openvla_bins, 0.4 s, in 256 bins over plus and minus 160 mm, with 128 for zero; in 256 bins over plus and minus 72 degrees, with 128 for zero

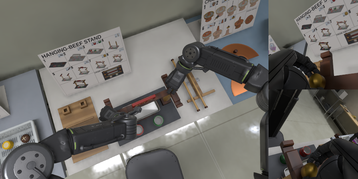R 178 -7 815, 0 29 96, -57 79 -24, 22, tips 13 22 104, 20 56 105, 4 56 105, -8 34 52, -17 33 47. L -97 110 781, 0 29 96, 81 56 -16, 22, tips 13 -21 104, 21 -55 105, 5 -56 105, -8 -34 51, -17 -33 46. Base. Camera 1047, 0 -28 -96

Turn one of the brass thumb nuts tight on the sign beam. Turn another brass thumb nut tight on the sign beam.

128 128 128 128 146 190 22 128 128 128 128 128 128 128 128 128 128 128 127 128 128 126 129 129 129 127 149 199 23 128 129 129 128 128 128 128 127 129 128 127 125 128 128 127 128 128 128
